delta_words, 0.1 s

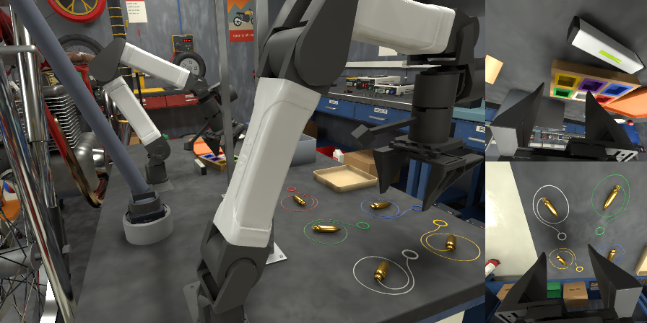R 258 230 451, 1 100 0, -45 0 89, 75. L -86 302 948, 35 89 27, -61 0 79, 75. Camera 347, -2 33 95, 100 6 0

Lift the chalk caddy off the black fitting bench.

L down 9 away 2 tipaway 0
